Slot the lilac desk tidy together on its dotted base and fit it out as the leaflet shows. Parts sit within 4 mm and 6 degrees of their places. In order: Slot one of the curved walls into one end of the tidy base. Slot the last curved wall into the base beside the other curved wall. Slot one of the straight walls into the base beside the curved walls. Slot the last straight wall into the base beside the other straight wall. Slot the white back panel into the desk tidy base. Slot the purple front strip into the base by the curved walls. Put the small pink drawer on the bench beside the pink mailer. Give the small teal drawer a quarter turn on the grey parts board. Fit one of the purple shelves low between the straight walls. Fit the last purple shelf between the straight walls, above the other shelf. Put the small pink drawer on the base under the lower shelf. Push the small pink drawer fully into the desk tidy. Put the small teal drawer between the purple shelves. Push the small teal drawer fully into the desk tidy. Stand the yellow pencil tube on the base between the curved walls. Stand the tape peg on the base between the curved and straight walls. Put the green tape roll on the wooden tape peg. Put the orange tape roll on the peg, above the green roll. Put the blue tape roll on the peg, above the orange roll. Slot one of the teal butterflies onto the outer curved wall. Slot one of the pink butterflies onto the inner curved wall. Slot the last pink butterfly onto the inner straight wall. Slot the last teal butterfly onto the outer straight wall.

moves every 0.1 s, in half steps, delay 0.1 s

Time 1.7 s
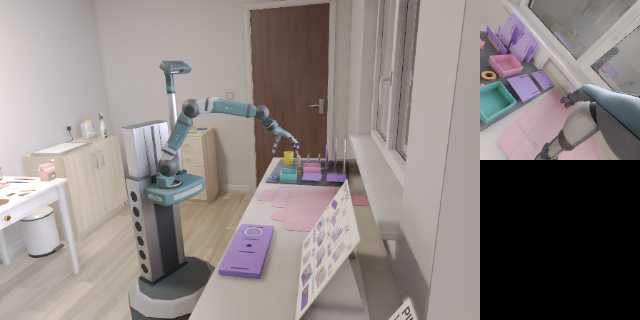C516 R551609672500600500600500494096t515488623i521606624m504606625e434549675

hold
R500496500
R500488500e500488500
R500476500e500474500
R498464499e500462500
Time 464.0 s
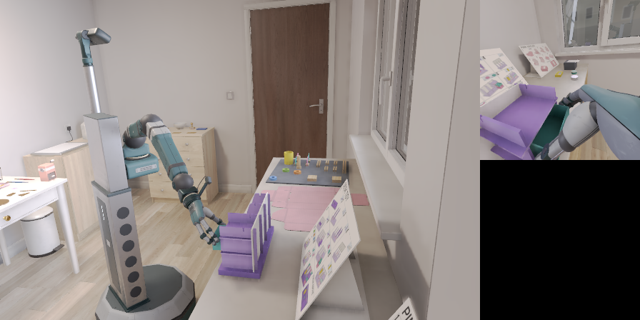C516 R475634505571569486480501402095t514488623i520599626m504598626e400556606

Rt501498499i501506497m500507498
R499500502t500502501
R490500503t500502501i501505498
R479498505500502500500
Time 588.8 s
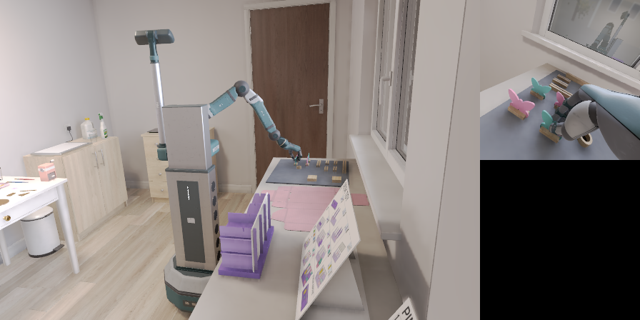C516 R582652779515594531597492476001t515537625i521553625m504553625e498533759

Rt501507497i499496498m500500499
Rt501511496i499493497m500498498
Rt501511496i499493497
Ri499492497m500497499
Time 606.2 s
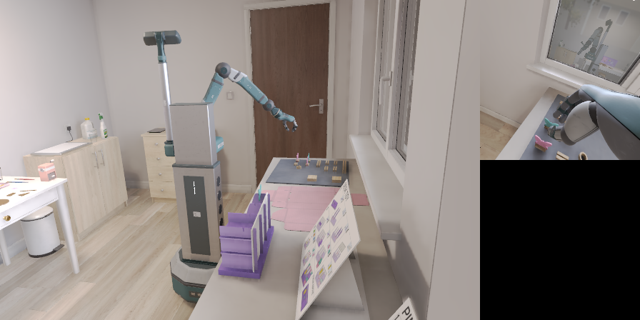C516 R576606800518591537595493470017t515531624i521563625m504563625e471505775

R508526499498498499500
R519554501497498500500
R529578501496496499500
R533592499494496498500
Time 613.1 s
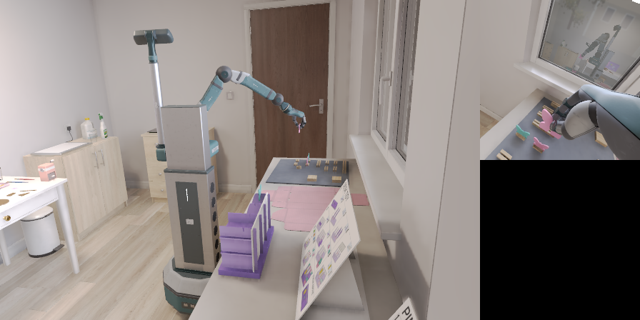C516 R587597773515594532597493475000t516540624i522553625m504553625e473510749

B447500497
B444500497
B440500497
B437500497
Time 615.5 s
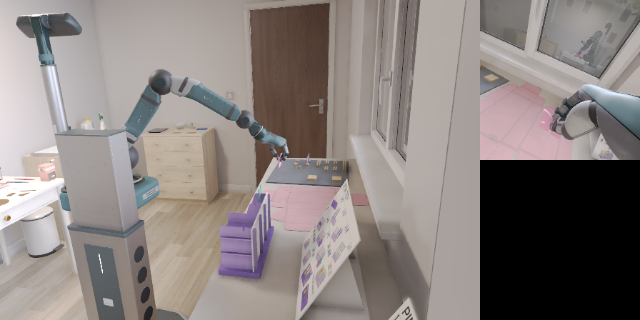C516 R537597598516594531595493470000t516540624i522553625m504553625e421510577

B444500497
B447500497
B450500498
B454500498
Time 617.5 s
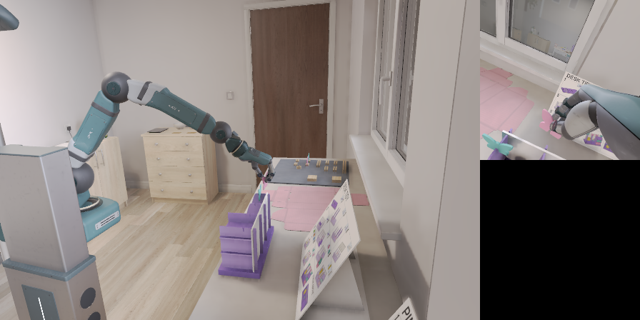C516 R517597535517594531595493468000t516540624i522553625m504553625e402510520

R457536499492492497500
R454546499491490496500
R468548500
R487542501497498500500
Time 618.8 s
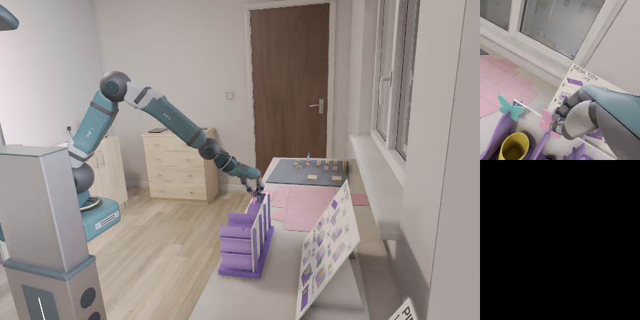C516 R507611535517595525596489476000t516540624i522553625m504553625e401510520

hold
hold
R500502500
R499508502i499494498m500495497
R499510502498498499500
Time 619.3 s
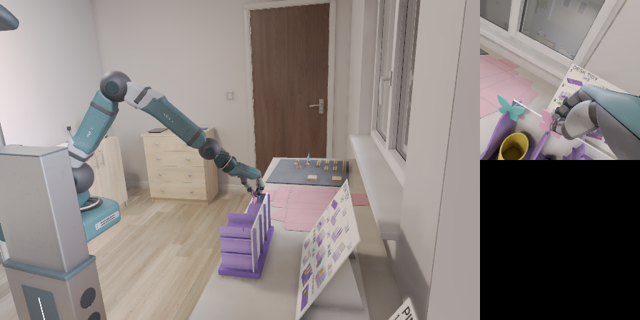C516 R507611535517595525596489476000t516540624i522553625m504553625e401510520

R499510502
R497512500
R498512499
R500512500
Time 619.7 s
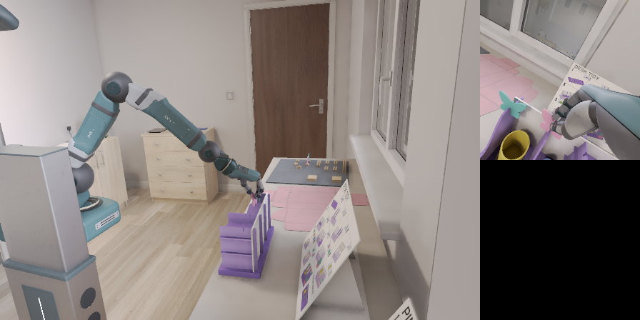C516 R507613535518595525597488477000t516540624i521554625m504552624e402510520

R500512500
R500512500501502498500
R500510500
R500510500
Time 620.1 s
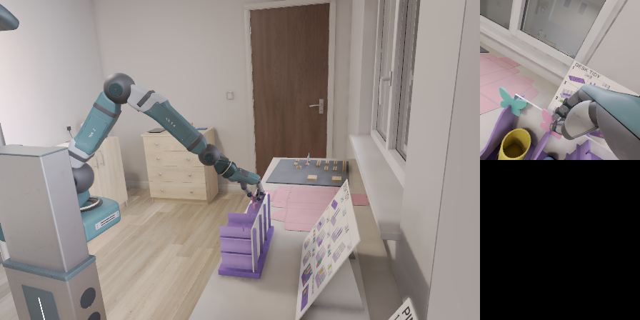C516 R507616535518595525596488476000t516540624i521554625m504552624e403511520

R500512500
R500512500
hold
hold
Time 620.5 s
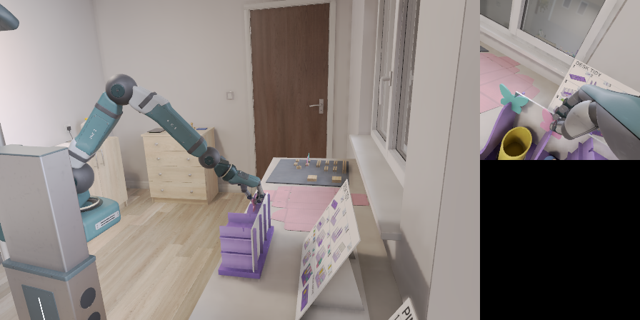C516 R507618535518595525596488476000t516540624i521554625m504552624e404512520

Rt501507498i499495498m500498499
Rt500502499i500498499m500499499
Rt500499500i500501500m500501500
Rt500497500i500503500m500503500
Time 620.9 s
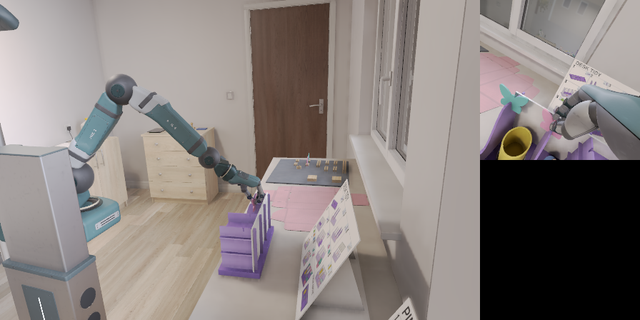C516 R507618535518595525596488476000t516539624i521554625m504553624e404512520

Rt500495500i500505500m500505500
Rt500494500i500507500m500507500
Ri500505500m500506501
hold
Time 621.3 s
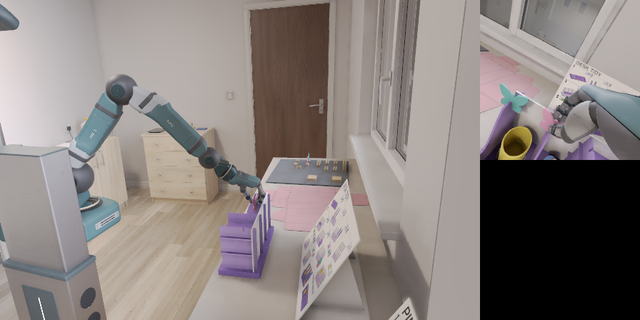C516 R507618535518595525596488476011t516534624i521560625m504559624e405512520

hold
hold
R500496500
R500482500t499500500
R498468499
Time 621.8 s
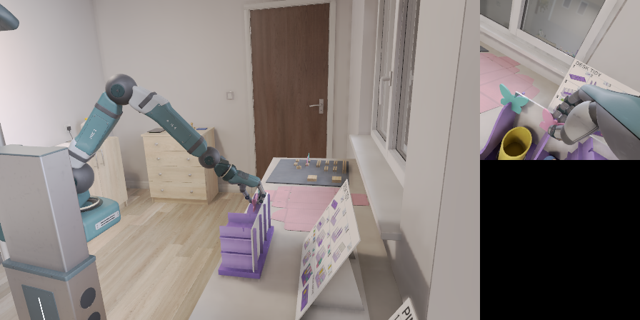C516 R507618535518595525596488476014t516532624i521562625m504562625e404512520

R498462499
R500462500
R500478500
hold
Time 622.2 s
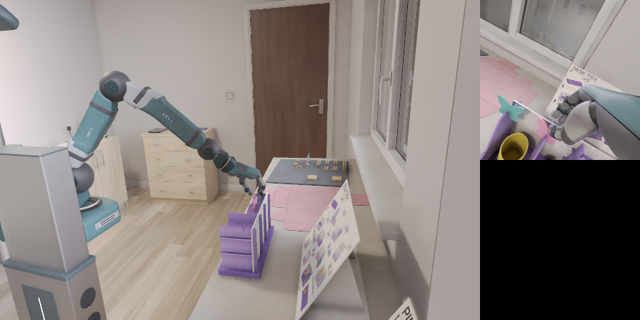C516 R507610535518595525596488476014t515532624i521562625m504562625e400510520

hold
hold
hold
R503514502501502506500
R508528503502502511500
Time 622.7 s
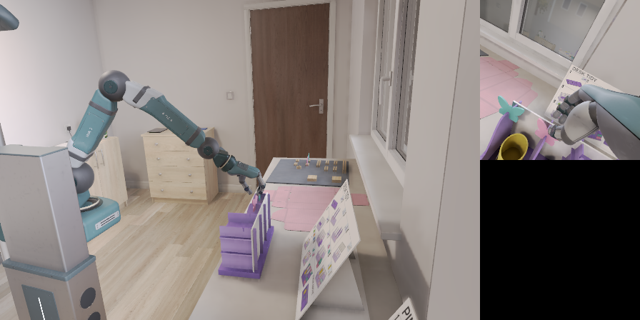C516 R507610535518595525596488476014t515532624i521562625m504562625e400509520

R506536502
R502538501
R498522499500500500500
R498508499
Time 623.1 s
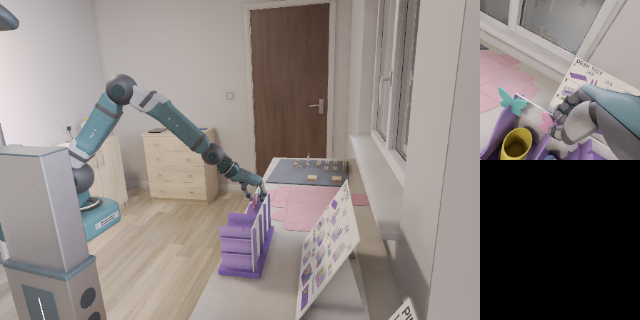C516 R507617535514596526597493475014t515532624i521562625m504562625e405512520

hold
Rt500504500i500496500m500495500
hold
Ri500496500m500495500
Rt500503500i500496500m500495500
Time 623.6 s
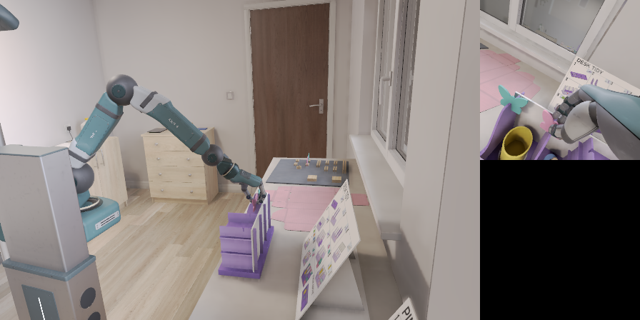C516 R507618535514596526597493475009t515535624i521559625m504558625e405513520

Rt500503500i500496500m500495500
Rt500503500i500496500m500495500
Rt500504500i500495500
Rt500501500i500499500m500499500
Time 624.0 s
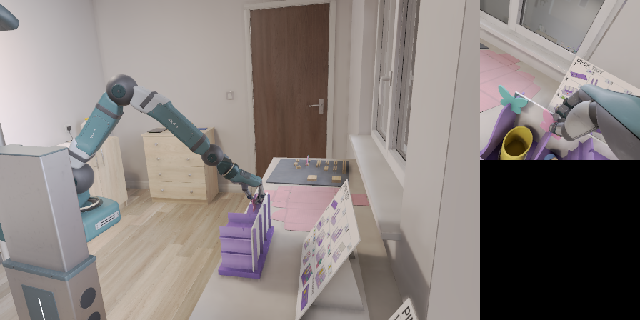C516 R507618535514596526597493475001t515538624i521555625m504553626e405513520

Rt501505498i499498498m500499498
Rt501508497i499497498m501498498
hold
Ri500495499m500497499
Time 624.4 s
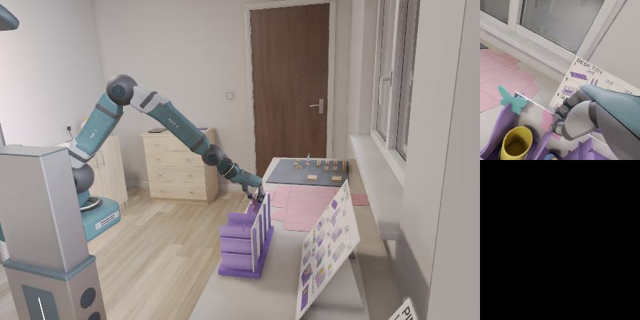C516 R507618535514596526597493475000t515539624i521554625m504552625e405513520

Rt500506498
hold
hold
Rt500503499i500498499m500498499
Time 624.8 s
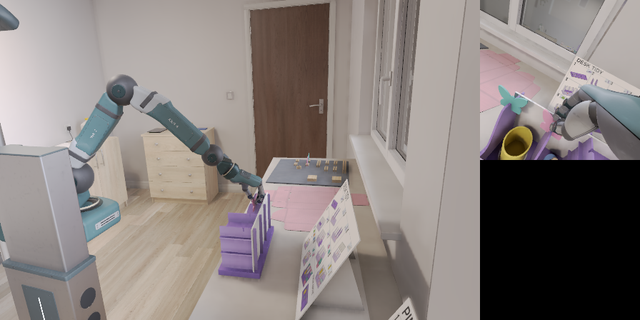C516 R507618535514596526597493475000t515539624i521553625m504552625e405513520

Rt500501500i500501500m501500500
Rt500498500i500503500m500502500
Rt500496500i500504500m500505500
Rt500493500i500507500m500510500
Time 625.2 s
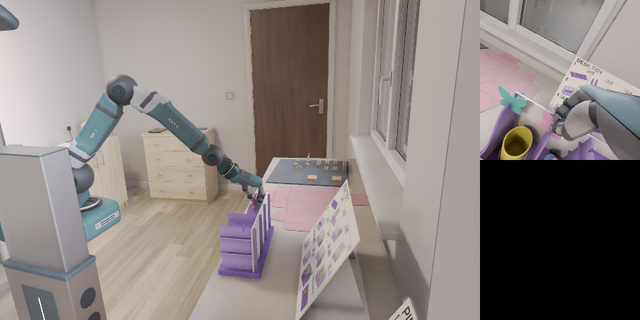C516 R507618535514596526597493475001t515537624i521555625m504553625e405513520

Rt500495500m500508500
Rt500498500
Rm500501500
hold
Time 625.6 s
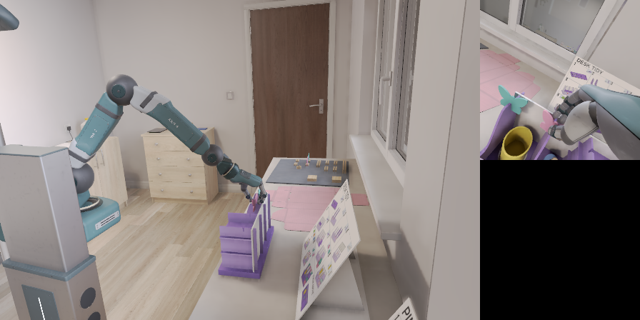C516 R507618535514596526597493475014t515532624i521561625m504562625e405513520

hold
R500490500
R500474500
R500462500
R500460500
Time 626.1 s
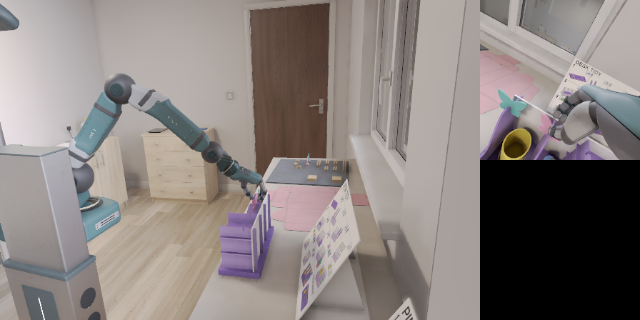C516 R507614535514596526596493475015t515532624i521562625m504562625e404512520

R500470500
R500486500
hold
hold
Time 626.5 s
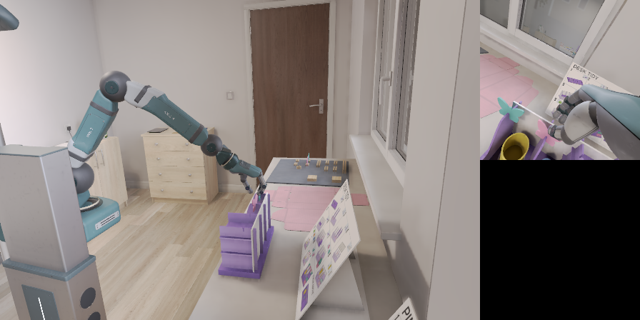C516 R507609535514596526596493475015t515532624i521562625m504562625e400510520

hold
R500506500496496499500
R500514500493492500500
R500522503491490499500
R500530503493492500500
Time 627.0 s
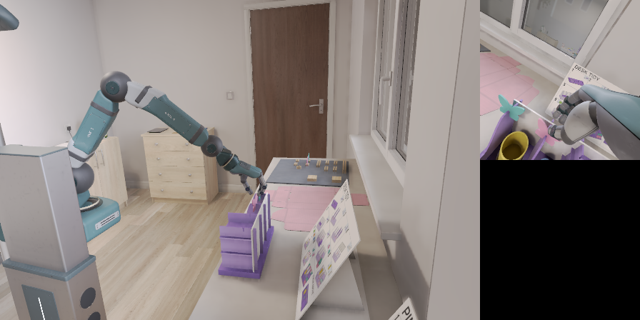C516 R507610535513596523597492478015t515532624i521562625m504562625e401510520

R500534500
R500530500
R498518499
hold
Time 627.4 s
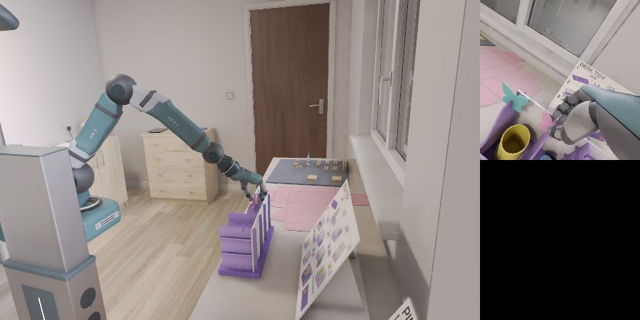C516 R507616535512597521598492482015t515532624i521562625m504562625e405513520

R500500500
Rt500504500i500495500m500495500
hold
Rt500504500i500494500m500495500
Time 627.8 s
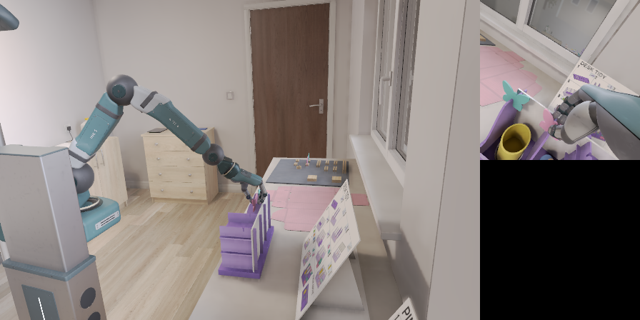C516 R507618535512597521598491482010t515534624i521559626m504559625e405513520

Rt500504500i500494500m500495500
Ri500494500m500495500
Rt500504500m500495500
Rt500501500m500500499
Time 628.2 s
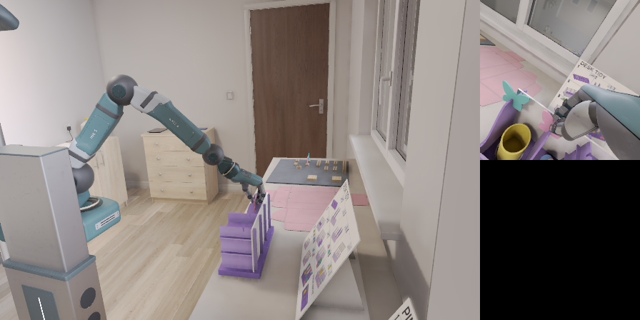C516 R507618535512597521598491481001t515537624i522553626m504554626e405513520

Rt500505498i499496498m500500499
Rt501508497i499495497m500499499
hold
Ri500495499m500497499
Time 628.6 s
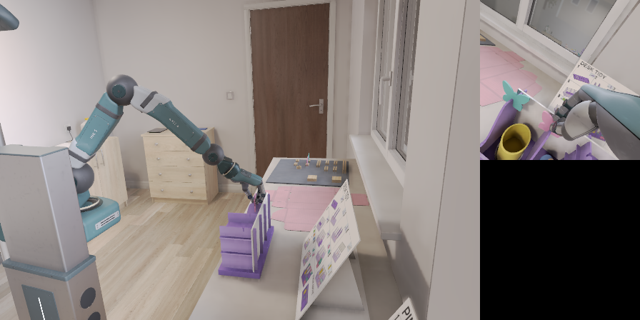C516 R507618535512597521598491481000t515538624i521552625m504554625e405513520

hold
Ri499494498
hold
Rt500504499i500497499m500498500
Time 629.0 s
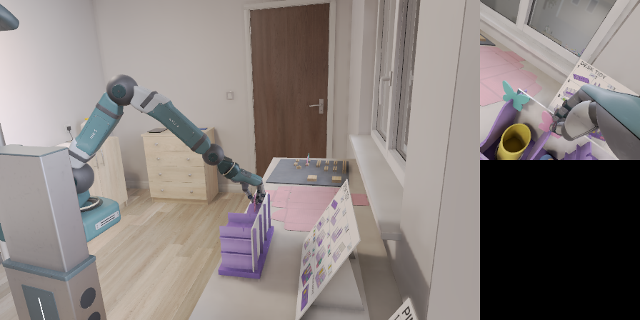C516 R507618535512597521598491481000t515538624i521552626m504553625e405513520

Rt500501500i501500500m500499500
Rt500498500i501502500m500502500
Rt500497500i500504500m500504500
Rt500493500i500511500m500508500
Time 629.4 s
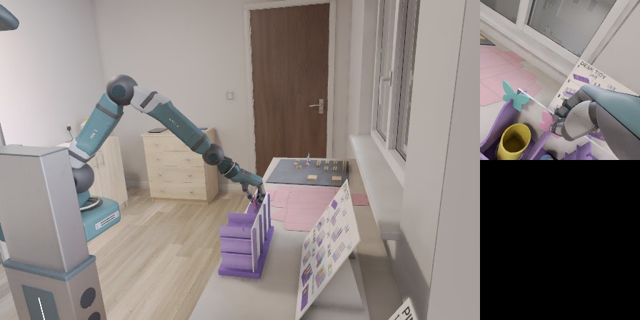C516 R507618535512597521598491481001t515537624i522553626m504554625e405513520

Rt500494500i499509500
Rt500498500
Ri500501500
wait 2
R500494500
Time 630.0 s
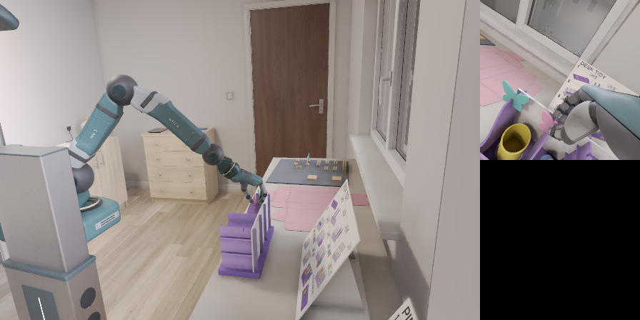C516 R507618535512597521598491481015t515532624i521562626m504562625e405513520

R500478500
R500464500
R500458500
R500466500
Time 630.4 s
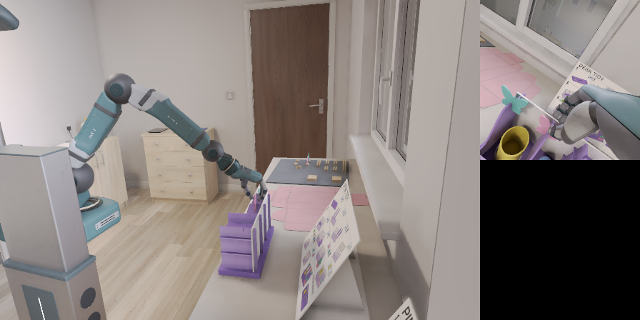C516 R507613535513597521598491481015t515532624i522562626m504562625e403511520

R500484500
R500496500
hold
hold
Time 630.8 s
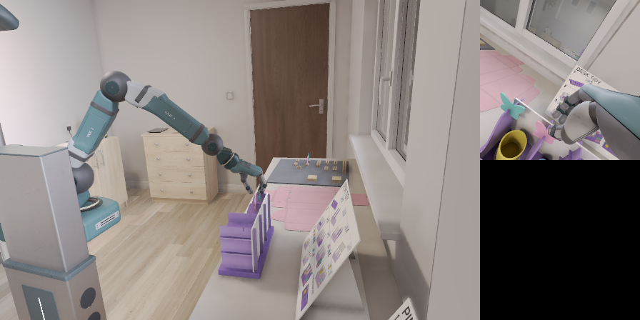C516 R507609535512597521598491481015t515532624i522562626m504562625e401510520

R498506499504504498500
R498512499510510497500
R498520499512512496500
R498526499511512495500
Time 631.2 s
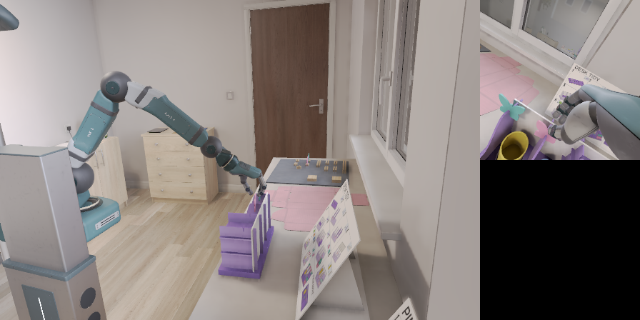C516 R507610535515596525597491476015t515532624i522562626m504562625e401510520

R498534499507506497500
R500534500
R500522500
hold
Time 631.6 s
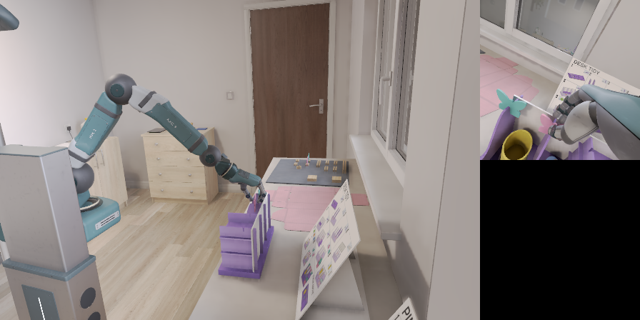C516 R507617535518594528596490472015t515532624i522562626m504562625e404512520

hold
Rt500505500i500494500m501495500
hold
Rt500505500i500493500m500494500
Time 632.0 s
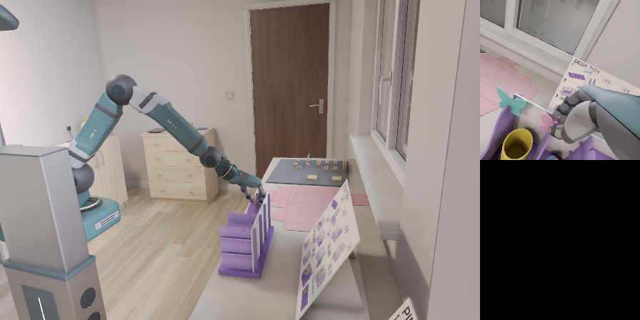C516 R507618535518594528596490472010t515534624i522559626m504559626e405512520

Rt500504500i500493500m500494500
Rt500504500i500494499m500494499
hold
Rt500504498i499496498m500499499
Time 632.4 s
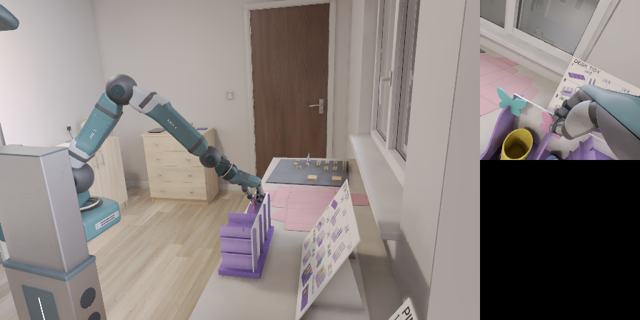C516 R507618535518594528596490472000t515538625i522553626m504553626e405512520

Rt501509497i499494498m500499499
hold
Rm500497499
hold
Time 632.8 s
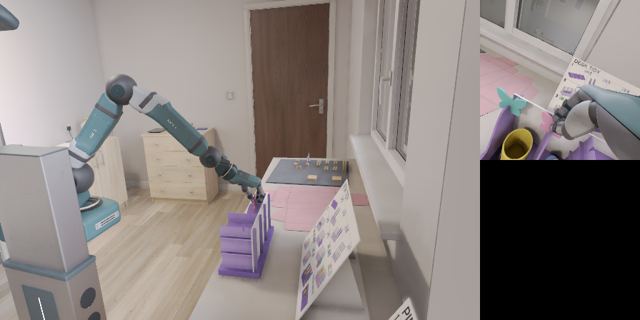C516 R507618535518594528596490472000t515539624i521552626m504553625e405512520

hold
Rt501504499i500497499m500499499
Rt500501500i500501500m500501500
Rt500498500i500502500m500503500
